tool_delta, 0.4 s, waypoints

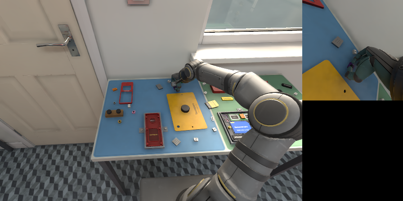R 124 524 559, 0 100 0, -28 0 96, 6, tips 15 25 91, 15 51 92, 5 37 56. Base. Head -3 48. Camera 1327, 0 74 67, 100 0 0

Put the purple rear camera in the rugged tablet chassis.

R497494480500500501494t500504499i501496498m500501498 E499500
